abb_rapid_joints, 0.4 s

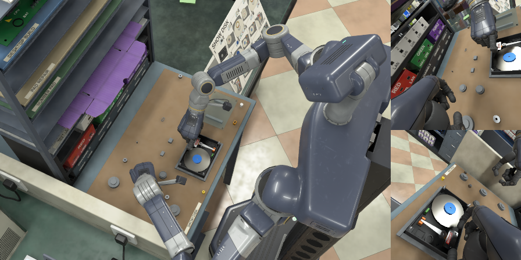R joints 40 61 -100 87 88 -56 -48, 416 -44 914, -4 -5 -100, -1 100 -5, 26, tips 16 18 106, 17 74 108, 6 45 64, -10 42 58, -21 41 52. L joints 67 71 -100 100 82 -49 -20, 468 198 983, -1 0 -100, -64 77 1, 10, tips 17 -29 106, 18 -65 107, 6 -43 74, -10 -40 66, -21 -39 60. Torso joints 692. Base. Camera 129 654 2359, 18 -45 -88, -91 -42 3
T_ROB_R: MoveAbsJ [39.7,60.8,-99.8,86.9,87.7,-55.8,-47.9], vmax, fine, tool0;
T_ROB_R: g_MoveTo 26.1;
T_ROB_R: Set_thumb [16.3,18.2,106.3];
T_ROB_R: Set_index [17.1,73.9,108.3];
T_ROB_R: Set_middle [6.4,44.7,64.0];
T_ROB_R: Set_ring [-9.9,41.8,57.6];
T_ROB_R: Set_little [-21.4,41.4,52.0];
T_ROB_L: MoveAbsJ [67.5,71.0,-100.2,99.6,81.5,-48.5,-20.0], vmax, fine, tool0;
T_ROB_L: g_MoveTo 9.6;
T_ROB_L: Set_thumb [17.4,-29.3,106.2];
T_ROB_L: Set_index [17.6,-64.5,107.4];
T_ROB_L: Set_middle [6.5,-43.2,74.2];
T_ROB_L: Set_ring [-9.7,-40.4,66.0];
T_ROB_L: Set_little [-21.4,-38.9,59.6];
Set_torso [692.3];
Set_base [0.0,0.0,0.0];

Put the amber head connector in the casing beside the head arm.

T_ROB_R: MoveAbsJ [39.7,64.0,-98.2,89.8,89.4,-57.5,-45.2], vmax, fine, tool0;
T_ROB_R: g_MoveTo 25.2;
T_ROB_R: Set_thumb [16.3,19.3,106.3];
T_ROB_R: Set_index [16.4,74.5,107.3];
T_ROB_R: Set_middle [6.4,44.1,72.5];
T_ROB_R: Set_ring [-9.8,40.5,63.6];
T_ROB_R: Set_little [-21.1,38.9,55.6];
T_ROB_L: Set_thumb [17.4,-29.2,106.1];
T_ROB_L: Set_index [17.5,-64.4,107.3];
T_ROB_L: Set_middle [6.4,-43.3,74.4];
T_ROB_L: Set_ring [-9.8,-40.4,66.2];
T_ROB_L: Set_little [-20.9,-39.0,58.9];
Set_base [0.0,0.1,0.0];
